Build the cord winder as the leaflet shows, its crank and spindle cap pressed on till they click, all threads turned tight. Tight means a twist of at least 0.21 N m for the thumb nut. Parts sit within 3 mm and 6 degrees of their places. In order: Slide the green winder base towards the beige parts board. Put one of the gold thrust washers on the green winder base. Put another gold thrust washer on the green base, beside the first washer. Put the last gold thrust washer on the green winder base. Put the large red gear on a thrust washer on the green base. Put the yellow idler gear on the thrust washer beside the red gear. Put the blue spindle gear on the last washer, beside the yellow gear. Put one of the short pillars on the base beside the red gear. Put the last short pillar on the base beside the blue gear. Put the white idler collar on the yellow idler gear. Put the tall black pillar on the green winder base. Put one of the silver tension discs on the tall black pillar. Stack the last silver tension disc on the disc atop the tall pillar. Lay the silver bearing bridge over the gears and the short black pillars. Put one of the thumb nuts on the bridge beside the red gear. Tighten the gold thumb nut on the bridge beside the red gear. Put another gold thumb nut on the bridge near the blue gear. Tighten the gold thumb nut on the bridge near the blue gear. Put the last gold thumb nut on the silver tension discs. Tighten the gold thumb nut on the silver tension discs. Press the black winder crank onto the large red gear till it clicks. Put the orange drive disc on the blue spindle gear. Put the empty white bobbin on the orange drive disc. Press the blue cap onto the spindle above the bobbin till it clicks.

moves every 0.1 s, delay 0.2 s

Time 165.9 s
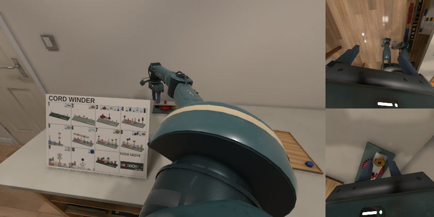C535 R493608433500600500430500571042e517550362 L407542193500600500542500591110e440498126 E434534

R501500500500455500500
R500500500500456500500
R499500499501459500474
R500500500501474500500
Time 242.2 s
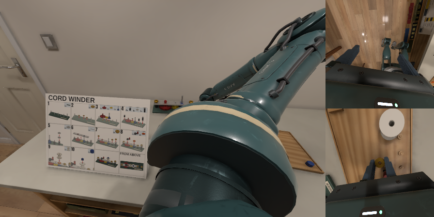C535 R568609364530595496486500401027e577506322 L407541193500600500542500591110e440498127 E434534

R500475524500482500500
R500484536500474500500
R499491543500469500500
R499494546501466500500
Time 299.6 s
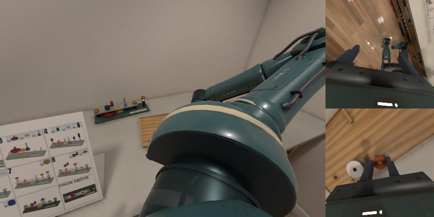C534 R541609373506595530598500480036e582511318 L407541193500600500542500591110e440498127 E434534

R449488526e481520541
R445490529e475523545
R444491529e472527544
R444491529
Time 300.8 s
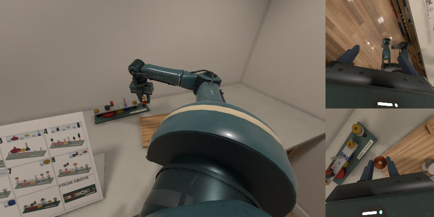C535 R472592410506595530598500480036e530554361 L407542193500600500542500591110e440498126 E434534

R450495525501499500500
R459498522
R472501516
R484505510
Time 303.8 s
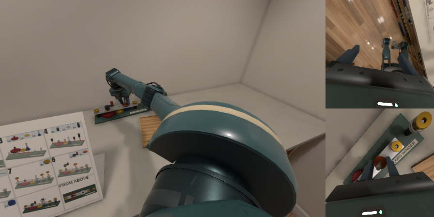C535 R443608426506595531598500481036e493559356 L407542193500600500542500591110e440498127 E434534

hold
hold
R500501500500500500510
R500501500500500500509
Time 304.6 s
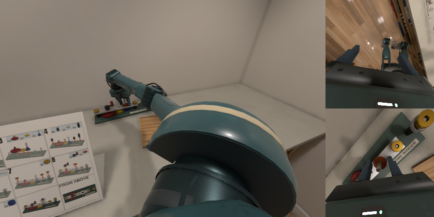C535 R443609426506595531598500481045e493559356 L407542193500600500542500591110e440498127 E434534

R501472500
R502462500
R508463496500499500519
R518471490500498500500
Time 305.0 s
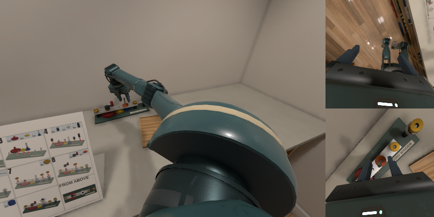C535 R444595426506595531598500481045e494555357 L407542193500600500542500591110e440498127 E434534

R530484483500497500500
R540497477500495500500
R545506473500494500500
R549510470500494500500
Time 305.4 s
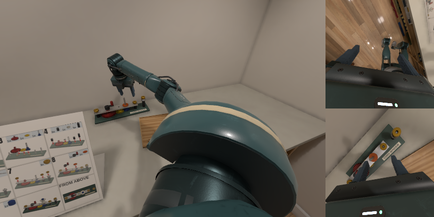C535 R456590418504595531599500486064e514556361 L407542193500600500542500591110e440498127 E434534

R551512469499494500500
R552513467499493500500
R552513466499493500500
R551512466499494499500e552449473
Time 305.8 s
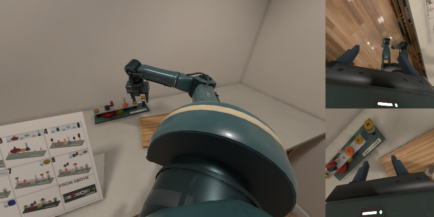C535 R478594404501595533600500496064e546545358 L407542193500600500542500591110e440498126 E434534

R551512466499493499500
R552512467498493500500
R553512467499494500500
R550511468499494500500
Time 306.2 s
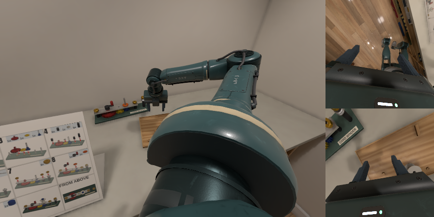C535 R501600389498595532600500506064e566523344 L407541193500600500542500591110e440498127 E434534

R546511472499494500500e524477462
R534512479499496500500e518488472
R522512486500497499500
R510510494
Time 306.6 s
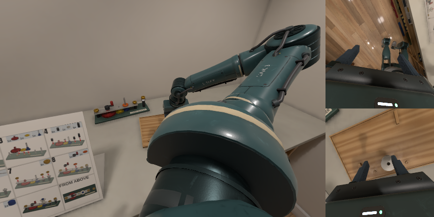C534 R520605377495595531599501514064e576512328 L407541193500600500542500591110e440498127 E434534

R504508498
R501504500499500500500
hold
hold
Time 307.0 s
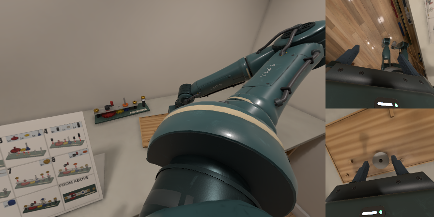C535 R523608375495595531599500515064e577512327 L407541193500600500542500591110e440498127 E434534

hold
hold
R500507501
R501515502
R501522502
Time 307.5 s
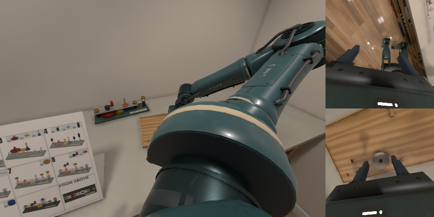C534 R523610375495595531599500515064e577513328 L407541193500600500542500591110e440498127 E434534

R500526501500500500493
R499522500
R500513500500500500478
R500506500
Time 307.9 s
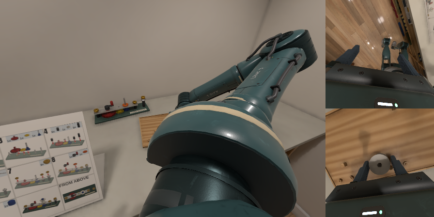C535 R523619375496595530599500515057e574517333 L407541193500600500542500591110e440498126 E434534

hold
hold
R500501499
R500495500
R499487501
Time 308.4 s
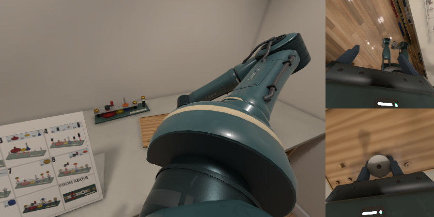C535 R523620375496595530599500515049e574518334 L407541193500600500542500591110e440498127 E434534

R492479504
R483476509
R471478518
R459482525
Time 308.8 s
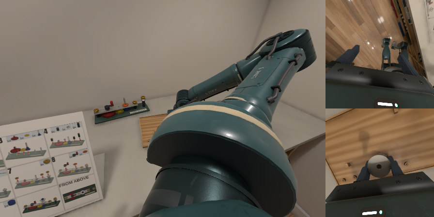C534 R518611379496595530599500515049e574516333 L407541193500600500542500591110e440498127 E434534

R452484529
R450485530
R449485531501501501500
R449485531
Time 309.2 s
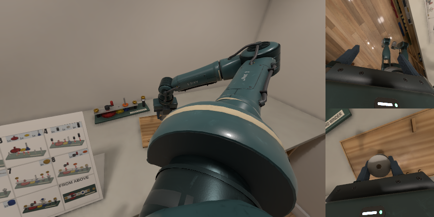C535 R499604391496595530599499516049e565526346 L407541193500600500542500591110e440498127 E434534

R450484531
R450483531
R450482531
R450481531e438532514
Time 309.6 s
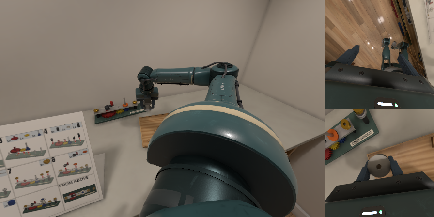C535 R474596406495595530599500515049e547544358 L407541193500600500542500591110e440498127 E434534

R450482531501500500500
R450484531
R455492527501500500500
R463498523
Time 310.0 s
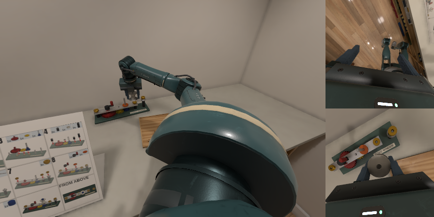C535 R452590420496596529599500515049e517555362 L407542193500600500542500591110e440498126 E434534

R476503516
R488506509
R497506505
R500505502
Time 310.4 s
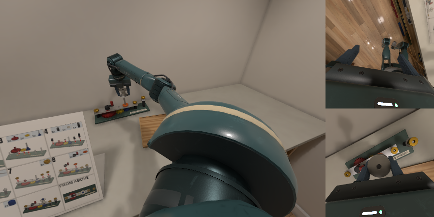C535 R443591425496595530599500515049e500553359 L407542193500600500542500591110e440498127 E434534

R500503501
hold
hold
hold
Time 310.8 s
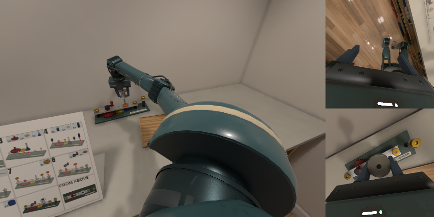C535 R443592426495595531599500515049e500554359 L407542193500600500542500591110e440498127 E434534

hold
R500501500
R500503500
R500504500
R500504500
R500504500
R500504500
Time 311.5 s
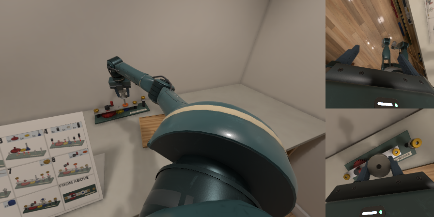C535 R443594426495595531599500515049e500554359 L407542193500600500542500591110e440498126 E434534

R500504499
R500505499
R500507500
R500509501
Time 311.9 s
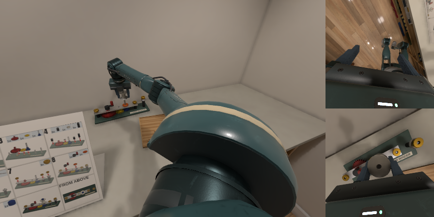C535 R443596426496595531599500515049e500555359 L407542193500600500542500591110e440498127 E434534

R500512500
R500515500
R500517500
R500518500
